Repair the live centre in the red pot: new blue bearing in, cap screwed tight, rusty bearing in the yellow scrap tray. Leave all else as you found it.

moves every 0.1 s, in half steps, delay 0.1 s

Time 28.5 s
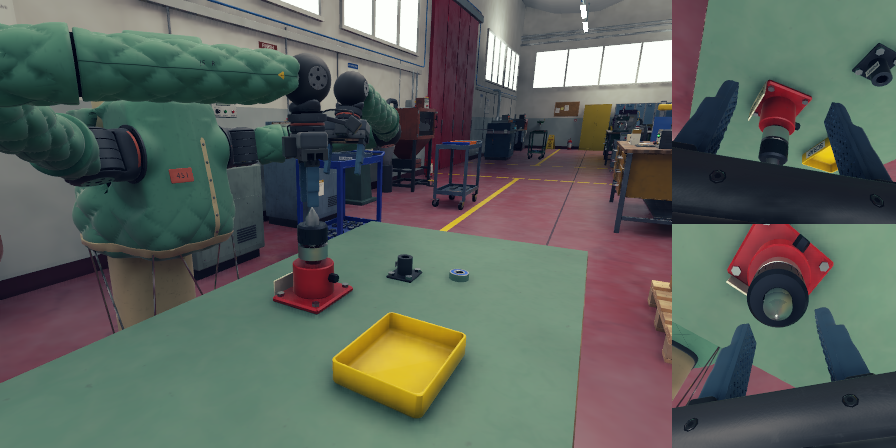C514 R486532426500600499527499404048e373480369 L504528492488594467594500466070e546504627

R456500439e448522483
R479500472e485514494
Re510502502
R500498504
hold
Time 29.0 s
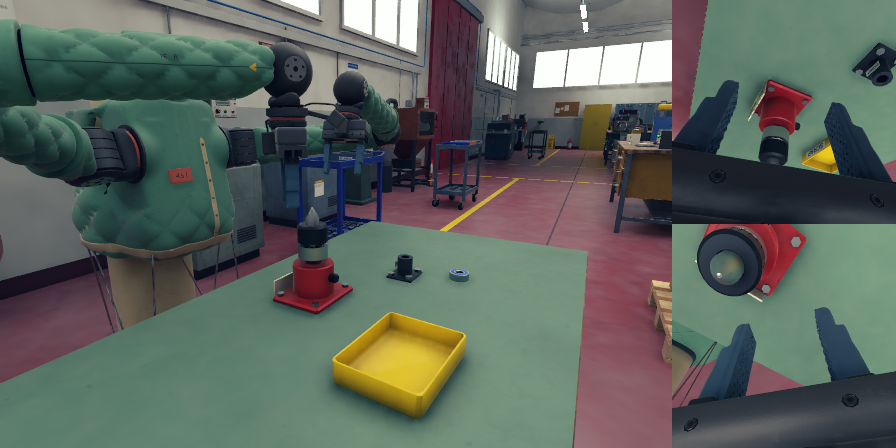C514 R481532418500600500524500403048e365482368 L504529492488594468594500466070e546505627

hold
R499498502500500500531
R505500513500504500500
R517506528500510500500
R533512550500518500500
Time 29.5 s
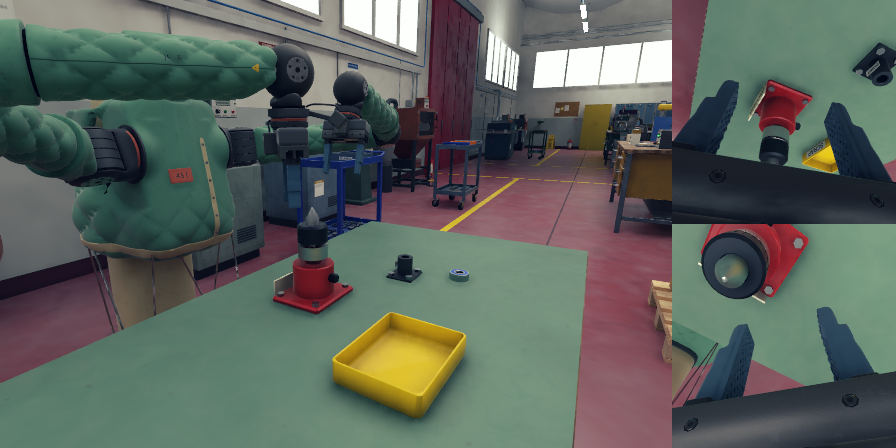C514 R482533421500600500521500402074e367482368 L504528492488594468594500466070e546505627

R542520562500526500500e574492519
R533528552500532500500 L499498502
R515534528500536500500
R501538507501536498500
R497538501501534498500
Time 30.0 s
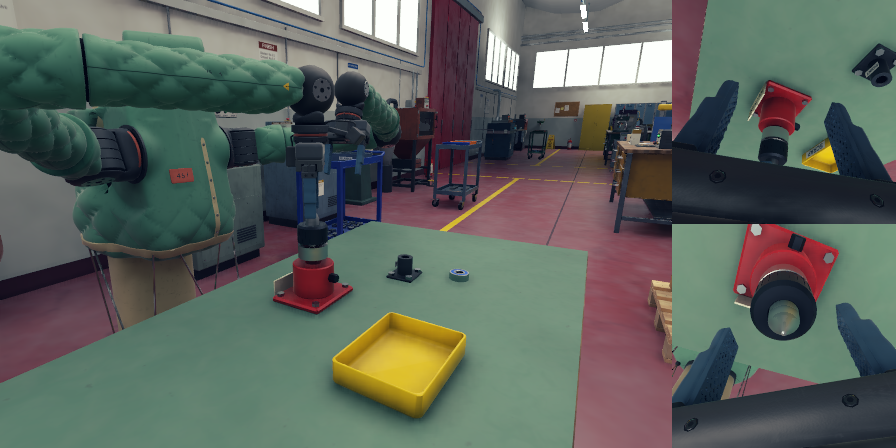C514 R489542431500600500492500400079e378481370 L504529492488594467594500466070e546505627

R498538499500526500500
R497540501500518500500e513518499
R497536501500512500500e513512501
R497528501500508500500
R497516501500504500500
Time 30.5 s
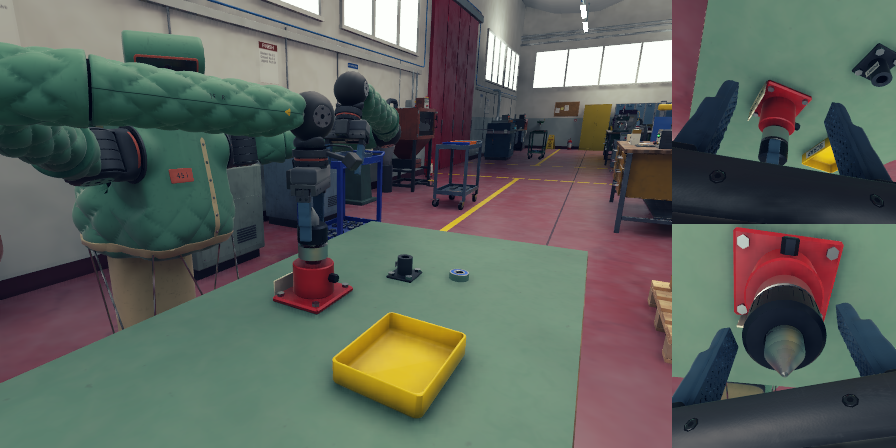C514 R489551431500600500476500403079e379484370 L504529492488594467594500466070e546505627

hold
R498496499
R498496499500500500466
hold
hold
hold
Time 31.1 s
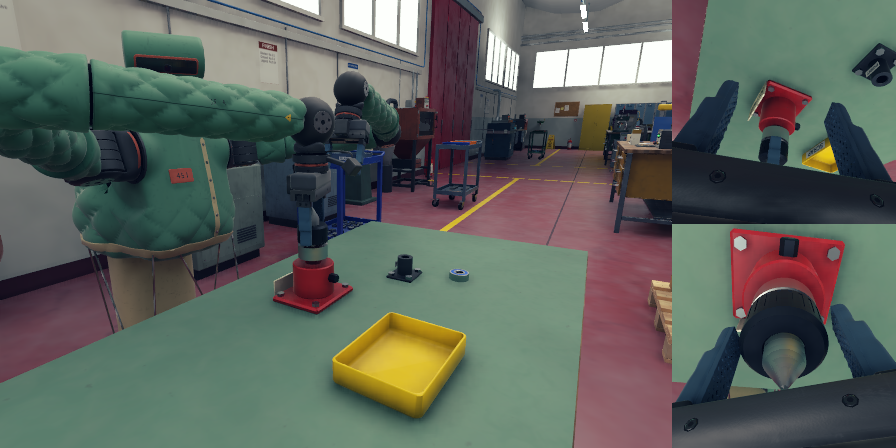C514 R489552430500600500476500403058e379485370 L504529492488594467594500466070e546505627

hold
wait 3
R497496501499494497500
R497494501499486497500
R497490501500476500500
R497488501500464500500
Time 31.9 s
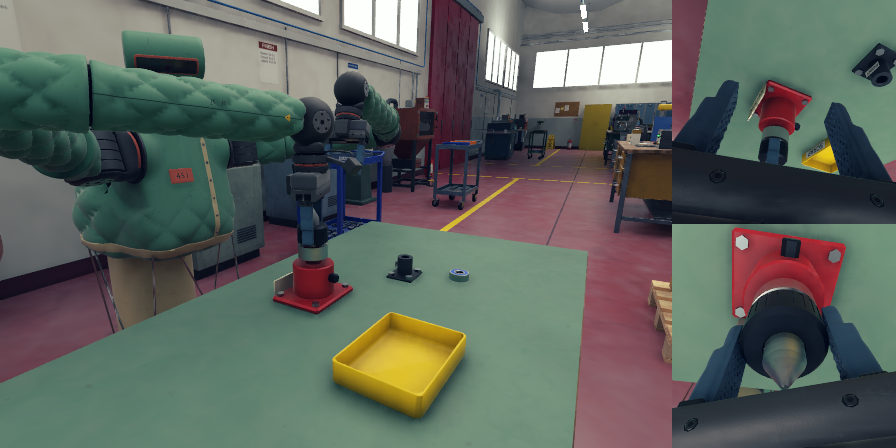C514 R489552431500600500483500401059e379485370 L504529492488594467594500466070e546505627

R500482500500462500500
R497474501500468500500
R497458501e505486504
R497448501500494500500e504480506
R500434500e505474509
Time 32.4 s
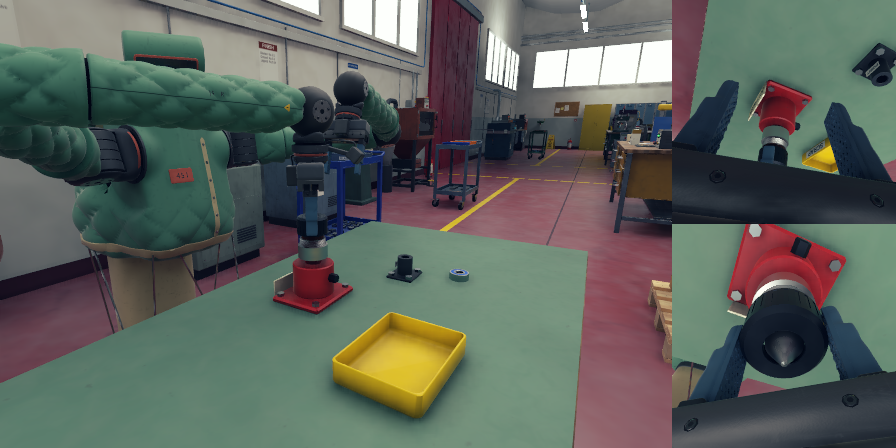C514 R489545430500600500504500400058e378483370 L504528492488594467594500466070e546505627

R495428496
R477436471
R458448440
R441476417e424514480
R434502408e416524479
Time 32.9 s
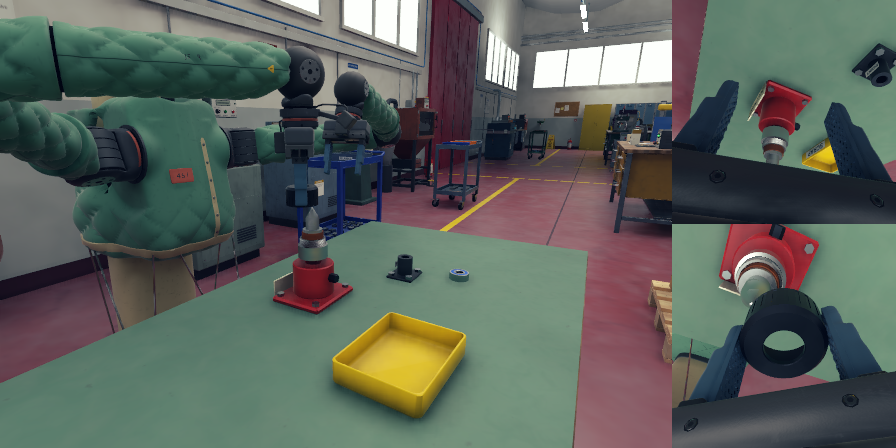C514 R482532420500600500504500400058e366480368 L504529492488594467594500466070e546505627

R435520406e416534479
R438534410e421542481
R447556424e435544484
R456578439e449546488
R471598460e470546490
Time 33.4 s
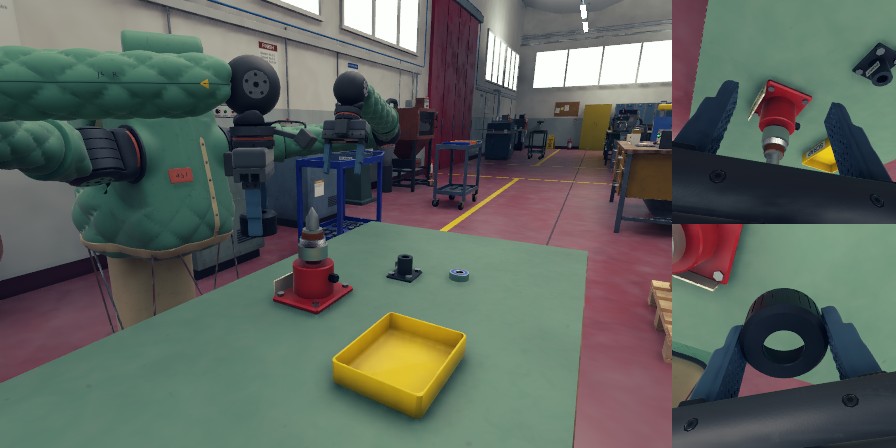C514 R467545399500600500504500400058e345490364 L504528492488594467594500466070e546505627

R485608479e495550491
R496610494e512546492
R497608501e517542494
R498594504e515534495
R498572504
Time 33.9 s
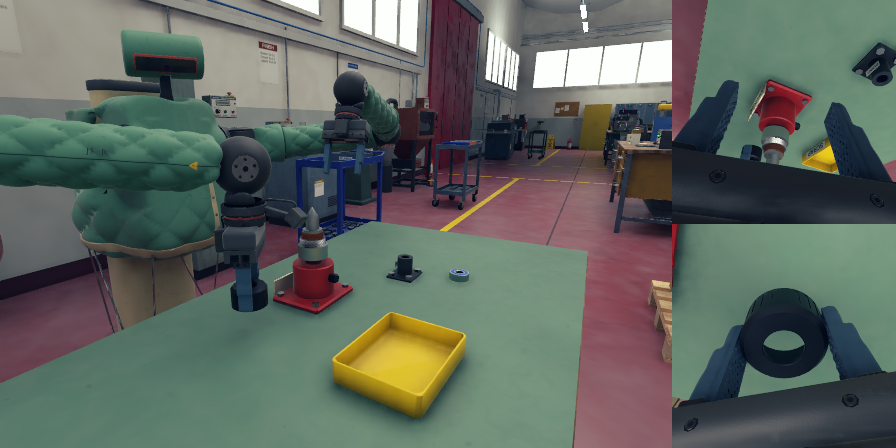C514 R465573396499600500504500400058e344501362 L504529492488594468594500466070e546505627

R499544502
R499524502
R499514502
R499510502500500500522
R499506502
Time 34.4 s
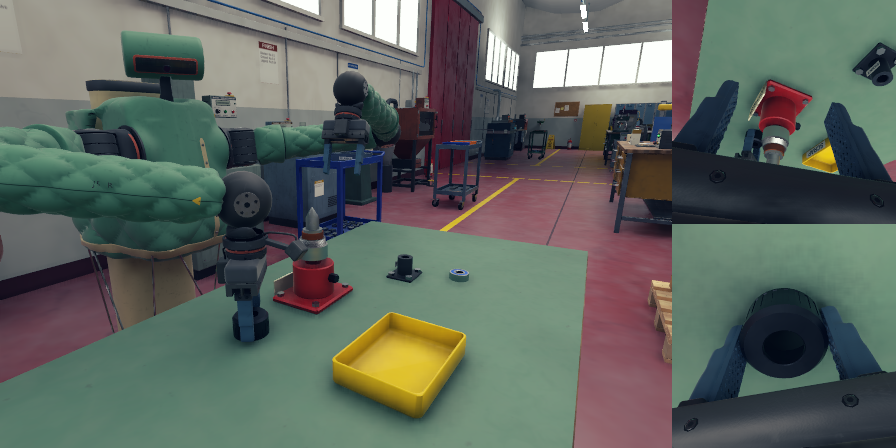C514 R465581396500600500504500400058e345504362 L504528492488594468594500466070e546505627

hold
hold
hold
hold
R498496504
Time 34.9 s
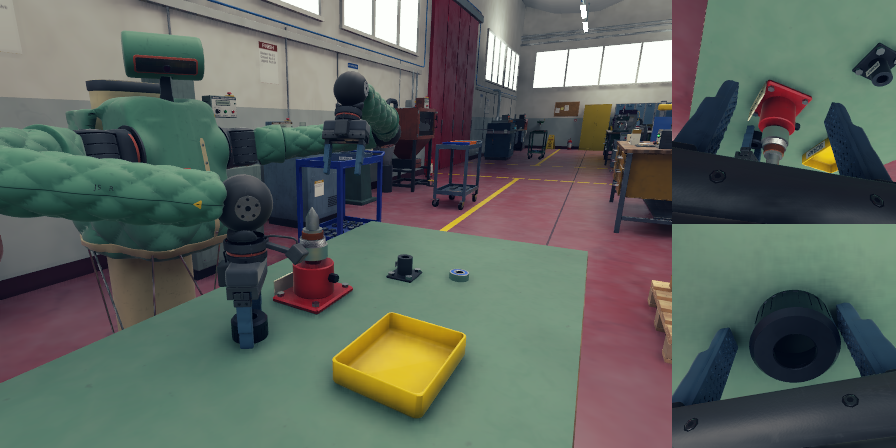C514 R465582395500600500504500400080e345505362 L504529492488594468594500466070e546505627

hold
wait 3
R501496503
R500496504
R500496504
hold
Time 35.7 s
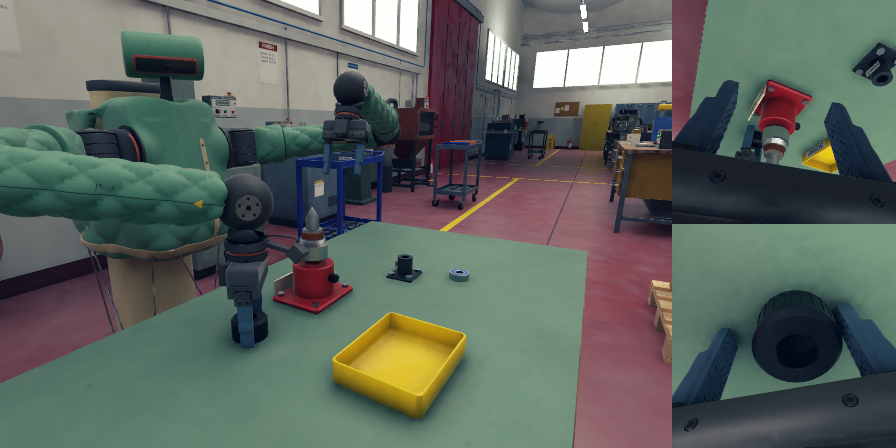C514 R465582396500600500504500400080e345505362 L504529492488594468594500466070e546505627

hold
R499480502
R499458502
R499424502498498499500e499470502
R499400502498496499475e498460504
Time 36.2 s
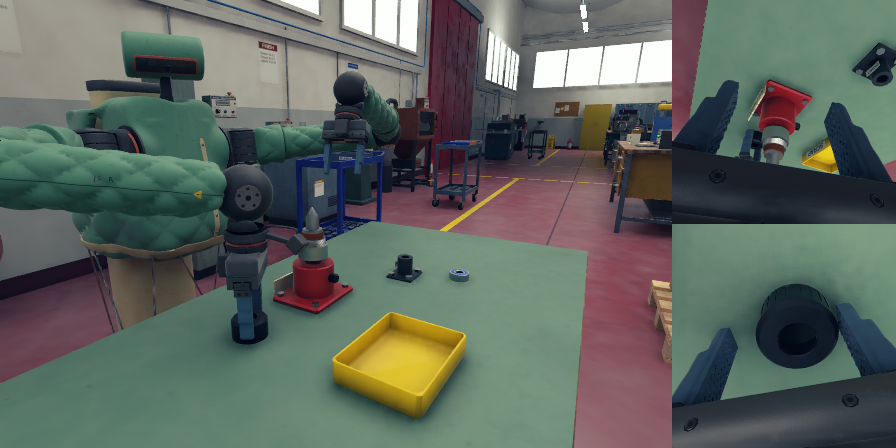C514 R465575396500600500504500400080e344502362 L504529492488594468594500466070e546505627

R499384502500494500500e500460504
R500380504500494500500e509466506
R506380511500494500500e515462506
R512388522500492500500e531460508
R528400544500490500500e552458510
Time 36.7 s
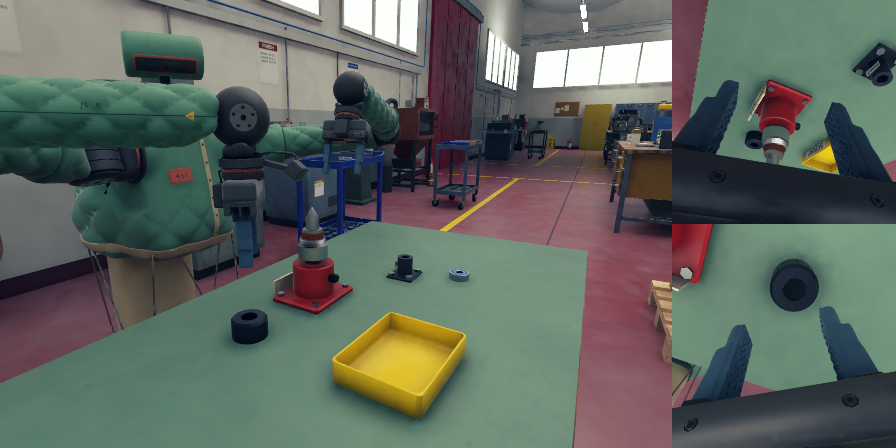C514 R466545398501600500510500401055e344491364 L504529492488594468594500466070e546505627

R543418565500490500500e575458513
R555446583500492500500e591462516
R561468594500492500500e603470518
R565480600500492500500e609472523
R562490597500492500500
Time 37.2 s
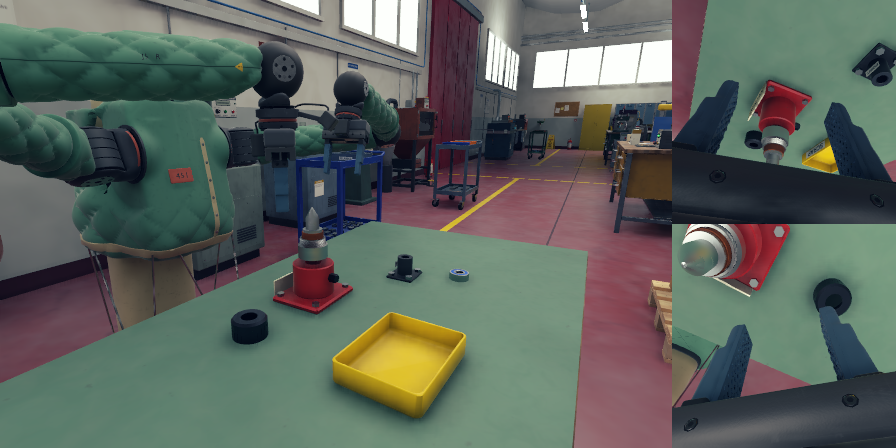C514 R481532418500600500518500402055e365481368 L504529492488594468594500466070e546505627

R550516579500494500500
R537544558500496500500
R518556531e543522505
R503550510501498498500e520522499
R496536498
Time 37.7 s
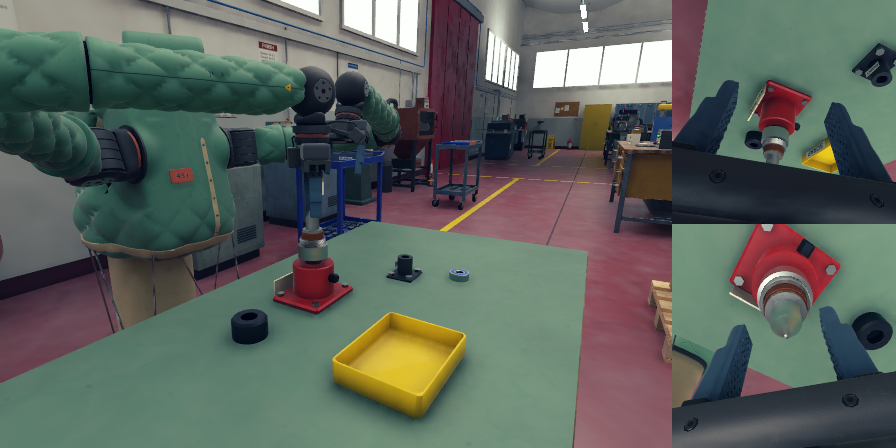C514 R489542431500600499521499402055e378482370 L504529492488594467594500466070e546505627

R496528498
R497516501
R499504502
hold
R497496501500500500460
R497496501500500500460
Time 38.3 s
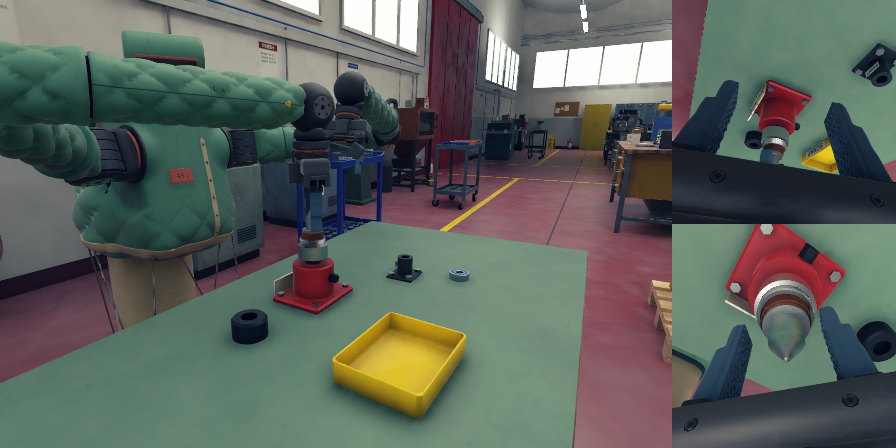C514 R489546431500600500522500402055e379484370 L504529492488594467594500466070e546505627

R498496499500500500460
R498498499500500500460
hold
R497498501
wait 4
R497484501
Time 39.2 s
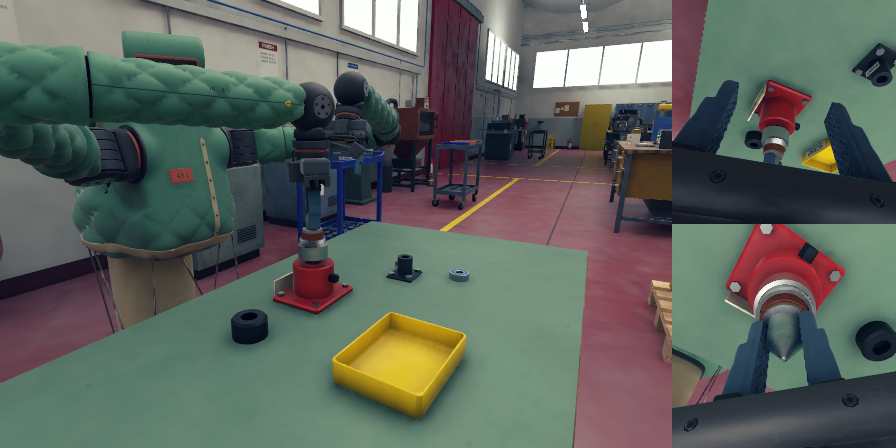C514 R489546431500600500522500402025e379484370 L504529492488594467594500466070e546505627

R499468502
R499450502e508482507
R499442502e506478507
R497444501e506482507
R497450501e505488504
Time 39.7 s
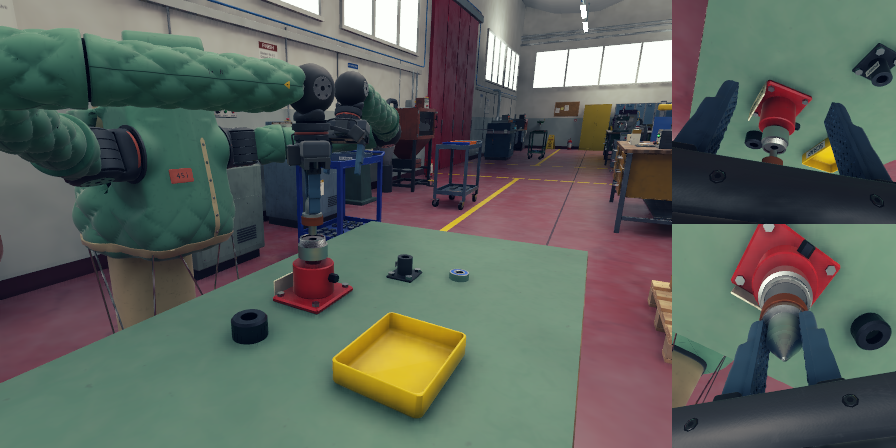C514 R489536431500600500522500402025e378479371 L504528492488594467594500466070e546504627

R497470501e509496504
Re508502501
hold
R498496499
hold
hold
